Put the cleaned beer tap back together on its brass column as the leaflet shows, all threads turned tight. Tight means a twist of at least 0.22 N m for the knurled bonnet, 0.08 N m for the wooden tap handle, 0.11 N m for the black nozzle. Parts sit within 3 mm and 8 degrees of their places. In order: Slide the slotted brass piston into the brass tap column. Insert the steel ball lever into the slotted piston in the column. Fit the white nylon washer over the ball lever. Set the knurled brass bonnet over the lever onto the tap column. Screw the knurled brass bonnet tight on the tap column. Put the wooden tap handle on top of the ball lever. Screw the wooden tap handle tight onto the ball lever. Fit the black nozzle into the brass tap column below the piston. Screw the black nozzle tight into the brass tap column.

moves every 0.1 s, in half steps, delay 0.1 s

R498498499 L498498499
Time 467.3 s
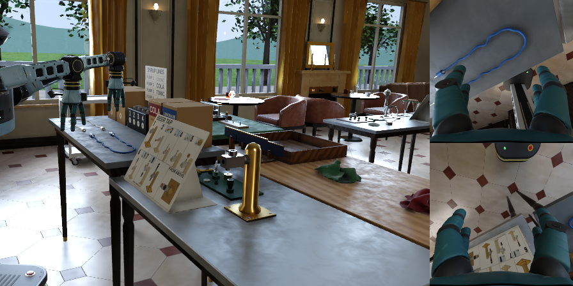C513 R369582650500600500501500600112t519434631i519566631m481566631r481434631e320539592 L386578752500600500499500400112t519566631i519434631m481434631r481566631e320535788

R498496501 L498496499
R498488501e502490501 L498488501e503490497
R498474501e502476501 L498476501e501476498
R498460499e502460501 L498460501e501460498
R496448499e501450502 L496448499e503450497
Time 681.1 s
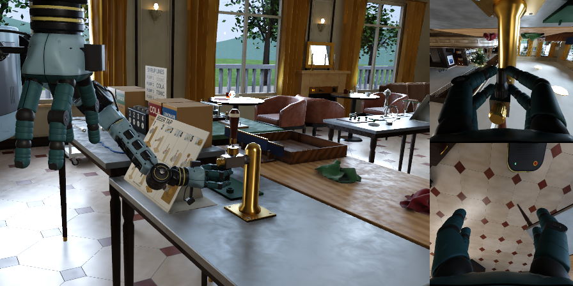C513 R452536381500600500505500600112t519434631i519566631m481566631r481434631e395505335 L511606580592507539461500592011t519514629i519487629m481483631r481518630e408549574

L499498496502452499500
L499498496502450499500i500514494e539534454
L499498496500450500500r500480491
L499500498500452500500
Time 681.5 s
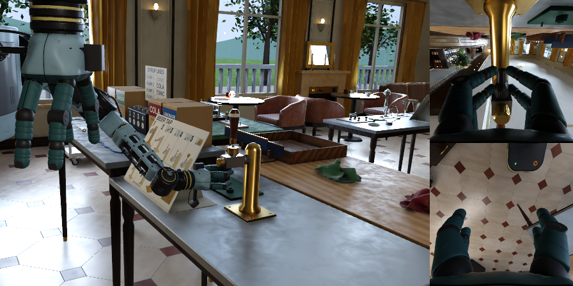C513 R452536380500600500505500600112t519434631i519566631m481566631r481434631e395505335 L512606579577507564436500577011t519514629i519487629m481483630r481518631e414554567

L499500498500454500500
L499500498500458500500
L499500498500460500500
L498500499500464500500
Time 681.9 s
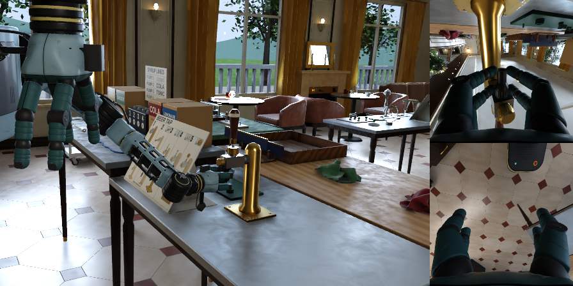C513 R452536380500600500505500600112t519434631i519566631m481566631r481434631e395505335 L512606579561506579421500562011t519515629i519487629m481484630r481518631e420559558

L498500499498470501500m500518493
L496500499498480501500
hold
Li500513495
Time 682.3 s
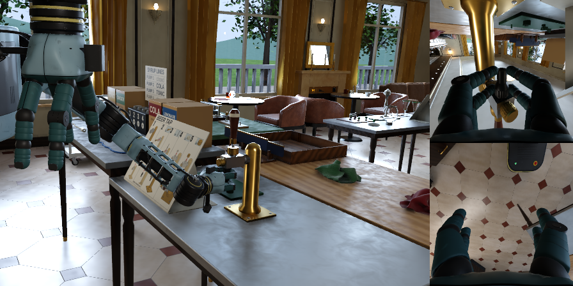C513 R452537380500600500505500600112t519434631i519566631m481566631r481434631e395505335 L512606579549507587413500549011t519515629i519488628m481484630r481518631e424560552

L495500503r500479490
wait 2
Lt500496499i500506498m500509497r500489496
Lt500501500i500500499m500499500r500500501
Lt500502500i500498500m500498500r500502500
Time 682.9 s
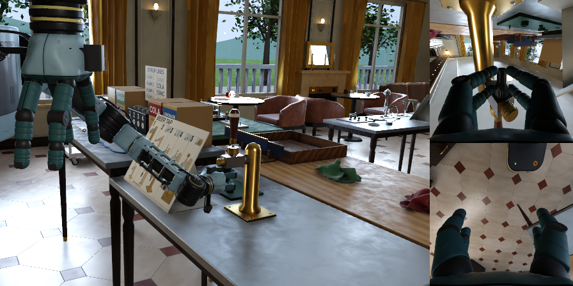C513 R452536380500600500505500600112t519434631i519566631m481566631r481434631e395505335 L512606579548507588412500548012t519515629i519486629m481483630r481519631e424560552

Lt500504500i500496500m500497500r500504500
Lm500498500
hold
hold
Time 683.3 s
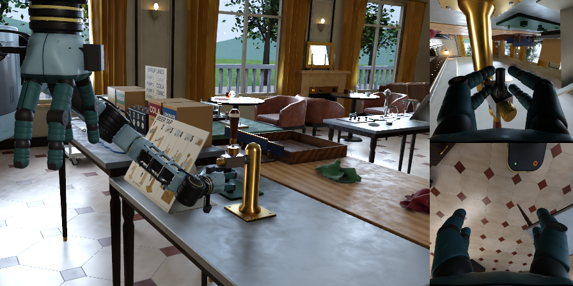C513 R452536380500600500505500600112t519434631i519566631m481566631r481434631e395505335 L511606579547507588412500548020t519518629i519483629m481479630r481522631e424561552

hold
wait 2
L501498502500512500500
L501498504500526500500
L499498504500540500500t500501501i500498501r500501500
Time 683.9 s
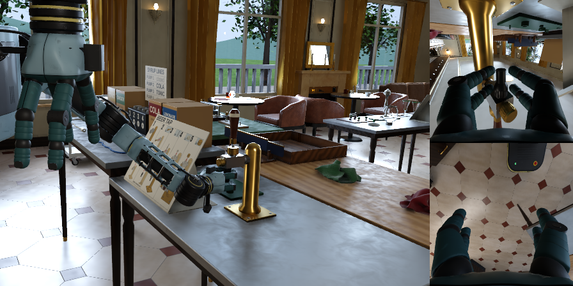C513 R452536380500600500505500600112t519434631i519566631m481566631r481434631e395505335 L512606579552507585415500552020t519519629i519482629m481479630r481522631e423560554

L495500503500546500500t500503501i500496501m500499500
L493498504500550500500t500504502i500495502m500498501
L493500504500550500500t500504501r500501500
L493498506500548500500i500497501m500498501
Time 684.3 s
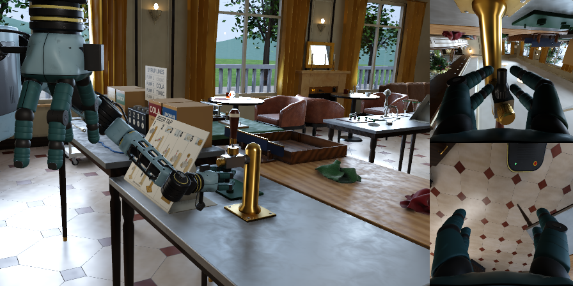C513 R452536381500600500505500600112t519434631i519566631m481566631r481434631e395505335 L512606580573507568431500573028t519522631i519478631m481477631r481523631e415556565

L493500504500544500500
L495498503500538500500i500498500
L494500502500530500500
L496500501
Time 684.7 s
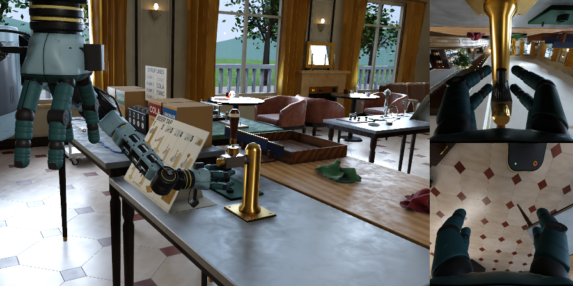C513 R452536381500600500505500600112t519434631i519566631m481566631r481434631e395505335 L512606580586507551449500586031t519524631i519476631m481477631r481524631e410551571

hold
hold
hold
Lt500495500i500506500m500506500r500494500
Lt500489500i500512500m500512500r500488500
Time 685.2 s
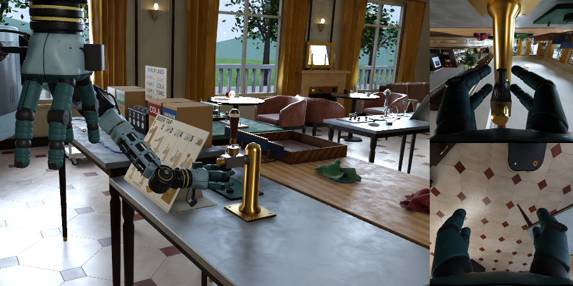C513 R452536381500600500505500600112t519434631i519566631m481566631r481434631e395505335 L512606580588507548452500588032t519524631i519476631m481477631r481524631e410550572

Lt500489500i500512500r500488500
Lt500499500i500503499m500503499r500497499
Lt500498498i500506496m500510495r500490495
Lt500493495i500514492m500519490r500482491
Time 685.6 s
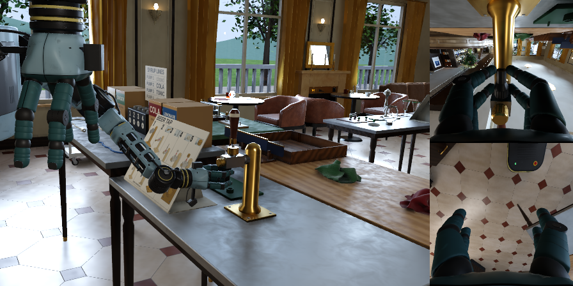C513 R452536381500600500505500600112t519434631i519566631m481566631r481434631e395505335 L512606580588507548452500588016t519516631i519484631m481481632r481518632e410550572

L498498501500498500500t500489494i500518491m500522489r500478489
L498498499500488500500t500491496i500516493
L499498496500474500500m500521491r500479491e523514477
L498498494500464500500
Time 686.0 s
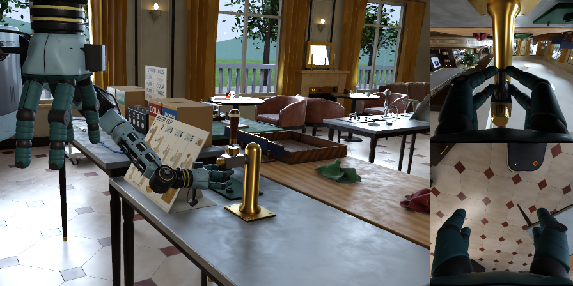C513 R452536381500600500505500600112t519434631i519566631m481566631r481434631e395505335 L512606580586507550449500586011t519514629i519487629m481483630r481517630e411551571

L500498494500456500500m500520491
L500498494500454500500
L499500496500452500500
L498500494500454500500i500513495m500517493r500478490
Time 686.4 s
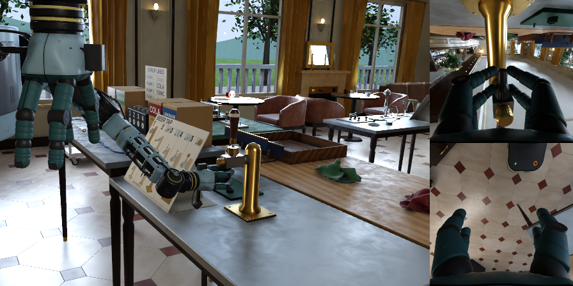C513 R452536381500600500505500600112t519434631i519566631m481566631r481434631e395504335 L513606580572507569431500572012t519516629i519488628m481485629r481518631e417556564

L497500495500456500500
L497500495500460500500
L497500495500464500500
L495500495t500489496i500511496m500515495
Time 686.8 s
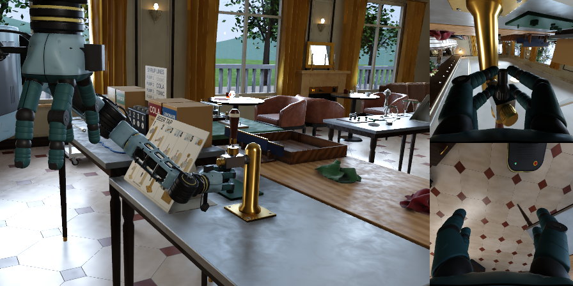C513 R452536381500600500505500600112t519434631i519566631m481566631r481434631e395505335 L513606580553507585415500553011t519516630i519489628m481486629r481519632e423560554

hold
hold
hold
hold
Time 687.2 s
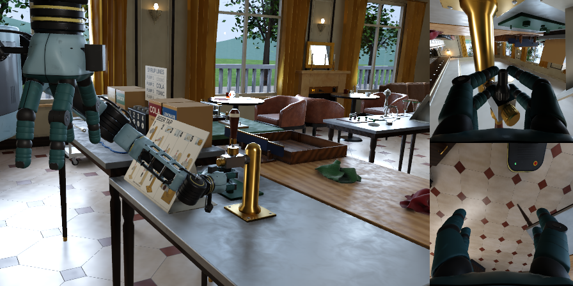C513 R452536381500600500505500600112t519434631i519566631m481566631r481434631e395505335 L513606580549508587413500549011t519516630i519488628m481485629r481518632e424560552

L492500494502496499500
hold
Lr500477488
hold
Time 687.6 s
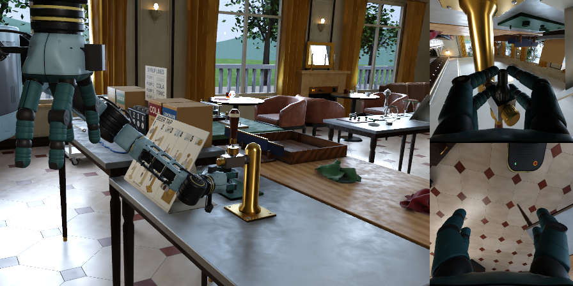C513 R452536381500600500505500600112t519434631i519566631m481566631r481434631e395505335 L513606580548508587412500548011t519516630i519488628m481485630r481518632e424560552

Lt500494498i500505498m500508497r500488495
Lt500501500i500501500m500501500r500501500
Lt500502500i500498500m500498500r500502500
L493498496t500503500i500497500m500497500r500503500
hold
Lt500501500
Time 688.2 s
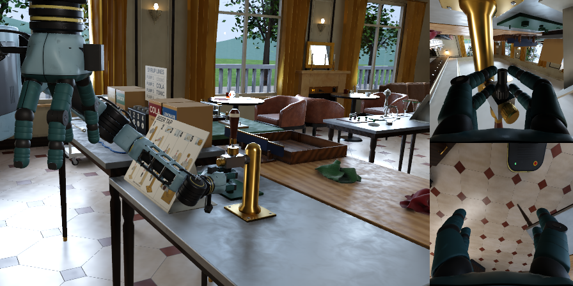C513 R452536380500600500505500600112t519434631i519566631m481566631r481434631e395505335 L512606579548507588412500548017t519518630i519485629m481482630r481521632e425560551

hold
hold
L491498488t500512501i500487502m500488501r500512500
L481498468t500525501i500473502m500475501r500524499
L469500446t500535501i500462502m500464501r500534499
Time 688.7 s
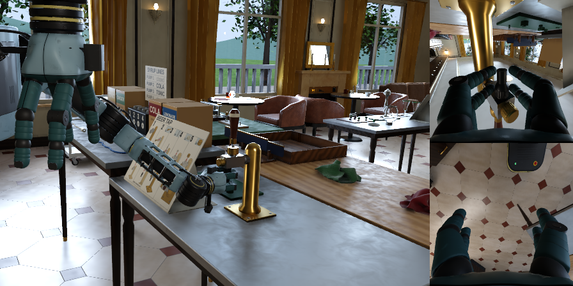C513 R452536380500600500505500600112t519434631i519566631m481566631r481434631e395504335 L512606578547507588412500547029t519525631i519480629m481477630r481526632e424561551

L459500432t500534500i500460501m500462500r500536498
L454500423t500522500i500471500r500525499
L450498414t500513499i500483499
L451500418e494514487
